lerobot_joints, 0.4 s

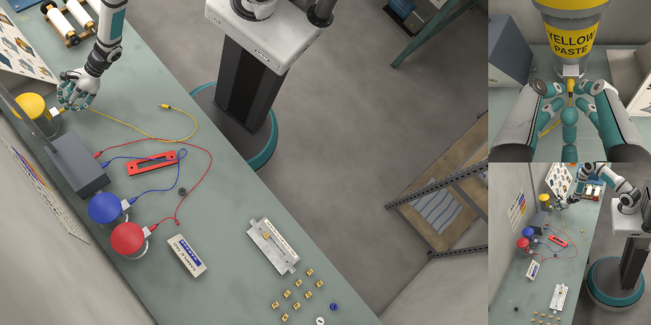R joints 37 63 104 -34 -37 155, 618 -313 64, 74 -13 -66, -64 -48 -61, 27, tips 0 -25 147, 23 -8 146, 11 15 146, 12 -17 93, -17 -6 147. Torso joints 872. Base. Camera 851 408 1323, -35 -9 -93, -62 77 16
{"j1.pos": 36.9, "j2.pos": 62.7, "j3.pos": 103.6, "j4.pos": -34.1, "j5.pos": -36.6, "j6.pos": 154.6, "grip.pos": 17, "thumb_x.pos": 0.0, "thumb_y.pos": -24.7, "thumb_z.pos": 146.9, "index_x.pos": 22.7, "index_y.pos": -7.8, "index_z.pos": 146.3, "middle_x.pos": 10.9, "middle_y.pos": 14.6, "middle_z.pos": 146.2, "ring_x.pos": 12.2, "ring_y.pos": -17.1, "ring_z.pos": 93.1, "little_x.pos": -17.4, "little_y.pos": -5.6, "little_z.pos": 146.8, "t1.pos": 871.8, "forward.pos": 0.0, "left.pos": 0.0, "turn_left.pos": 0.0}

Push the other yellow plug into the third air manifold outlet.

{"j1.pos": 29.8, "j2.pos": 56.6, "j3.pos": 120.2, "j4.pos": -8.6, "j5.pos": -45.3, "j6.pos": 144.6, "grip.pos": 17, "thumb_x.pos": 0.0, "thumb_y.pos": -24.6, "thumb_z.pos": 147.0, "index_x.pos": 22.8, "index_y.pos": -7.9, "index_z.pos": 146.2, "middle_x.pos": 11.6, "middle_y.pos": 15.2, "middle_z.pos": 146.3, "ring_x.pos": 11.9, "ring_y.pos": -16.7, "ring_z.pos": 93.3, "little_x.pos": -17.0, "little_y.pos": -6.2, "little_z.pos": 146.8, "t1.pos": 871.8, "forward.pos": 0.1, "left.pos": 0.0, "turn_left.pos": 0.0}
